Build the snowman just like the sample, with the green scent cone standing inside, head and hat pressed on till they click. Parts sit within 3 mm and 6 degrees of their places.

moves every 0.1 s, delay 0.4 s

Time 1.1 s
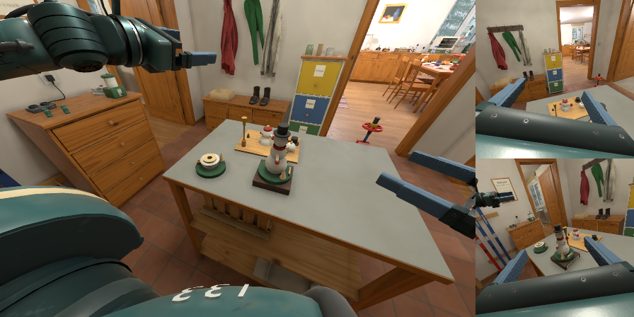C538 R569545303450508586586502550110e615588200 L475505362558506582576532444110e380516279

hold
R500498500 L500498500
R500493500e500493500 L500493500e500493500
R500487500e500486499 L500486500e500486500
R500480500e500480500 L500480500e500480500
R500475500e501477502 L500475500e501475499
R500474500e502476503 L500474500e501474498
R500476500e501478502 L500476500e501477499
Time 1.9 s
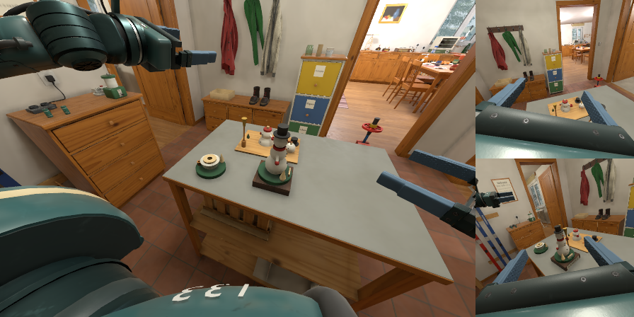C538 R569545303450508586586502550110e615589200 L475504362558506582576532444110e381516278

R500479500e500479500 L500479500e500479500
R500479500e500479499 L500479500e500479500
R500479500e500479499 L500479500e500479500
R500480500e500480500 L500480500e500480500
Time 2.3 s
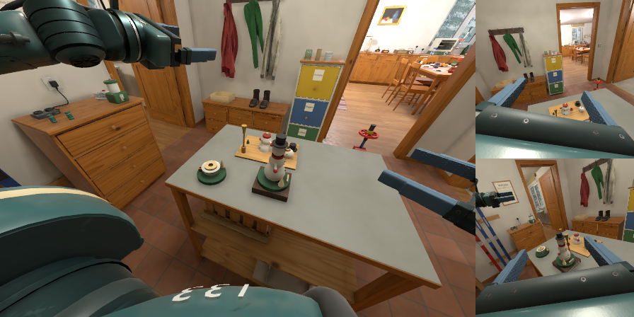C538 R569544303450508586586502550110e616589201 L475503362558506582576532444110e381515278

R500480500e500480500 L500480500e500480500
R500480500e500480500 L500480500e500480500
R500480500e500480500 L500480500e500480501
R500481500e499481499 L500481500e500481501
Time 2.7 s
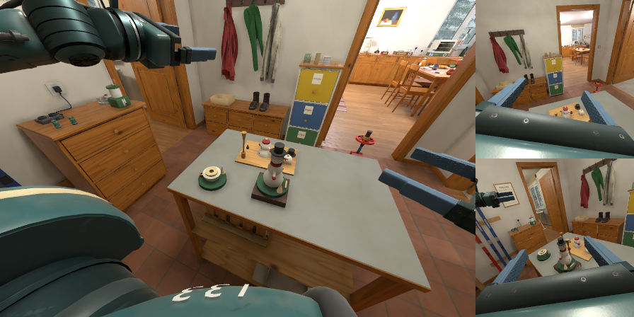C538 R569544303450508586586502550110e616589201 L475503362558506582576532444110e381515278

R500481500e499481499 L500482500e499482501
R500484500e498482497 L500485500e499484502
R500491500e498488496 L500491500e499490502
Le499497501
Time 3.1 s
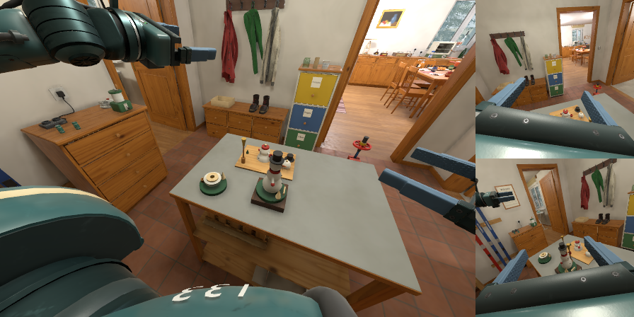C538 R569544303450508586586502550110e616588201 L475503362558506582576532444110e381515278

hold
hold
hold
hold
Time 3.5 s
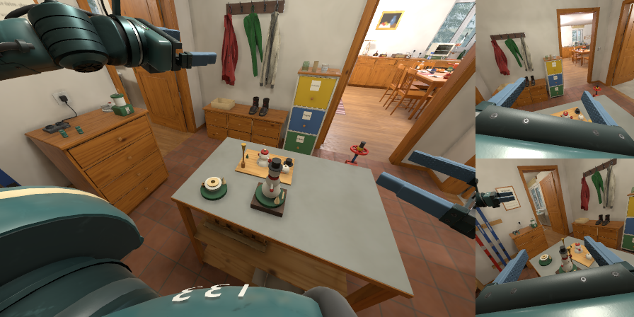C538 R569546303450508586586502550110e615588200 L475505362558506582576532444110e381516279

L500499500 B500501499
B501504495
B502510488
B503516481
B504521475
B505525470
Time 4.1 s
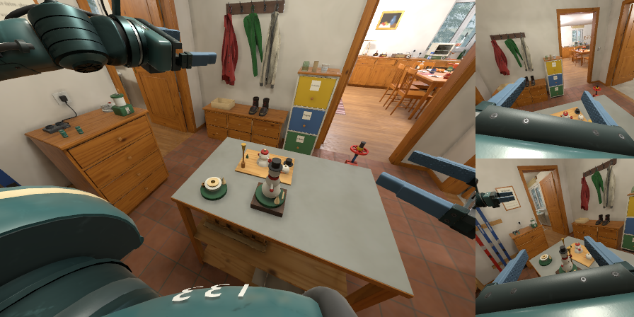C538 R569545303450508586586502550110e615588200 L475505362558506582576532444110e380516279

B505529465
B506532461
B507534458
B508536456
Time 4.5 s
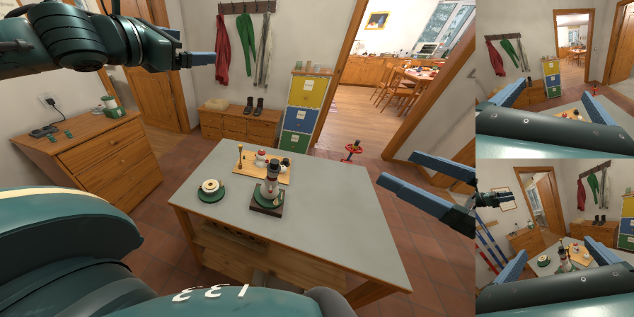C538 R569545303450508586586502550110e615588200 L475505362557506582576532444110e380516279

B508537456
B508537456
B507536456
B507534458
